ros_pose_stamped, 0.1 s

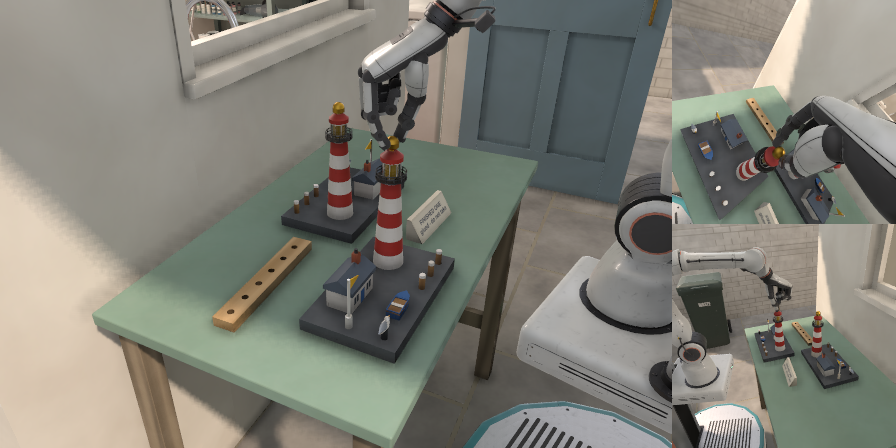R 466 180 292, -2 0 -100, 74 68 -2, 0, tips 7 53 176, 36 81 178, 9 63 99, -14 59 88, -31 58 79. Base. Camera -68 939 666, 57 -64 -51, -76 -65 -2
pose: {position: {x: 0.4656, y: 0.1799, z: 0.2918}, orientation: {x: -0.401, y: -0.916, z: 0.005, w: 0.009}}
gripper: {position: 0.0000}
thumb: {thumb_x: 0.0073, thumb_y: 0.0528, thumb_z: 0.1761}
index: {index_x: 0.0356, index_y: 0.0813, index_z: 0.1783}
middle: {middle_x: 0.0093, middle_y: 0.0633, middle_z: 0.0989}
ring: {ring_x: -0.0142, ring_y: 0.0588, ring_z: 0.0882}
little: {little_x: -0.0311, little_y: 0.0584, little_z: 0.0795}
base: {forward: 0.0000, left: 0.0000, turn_left: 0.000}

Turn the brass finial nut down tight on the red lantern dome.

pose: {position: {x: 0.4658, y: 0.1794, z: 0.2908}, orientation: {x: -0.402, y: -0.916, z: 0.006, w: 0.009}}
thumb: {thumb_x: 0.0169, thumb_y: 0.0553, thumb_z: 0.1746}
index: {index_x: 0.0290, index_y: 0.0779, index_z: 0.1758}
middle: {middle_x: 0.0092, middle_y: 0.0632, middle_z: 0.0989}
ring: {ring_x: -0.0143, ring_y: 0.0588, ring_z: 0.0885}
little: {little_x: -0.0305, little_y: 0.0585, little_z: 0.0790}
base: {forward: 0.0000, left: -0.0001, turn_left: 0.000}
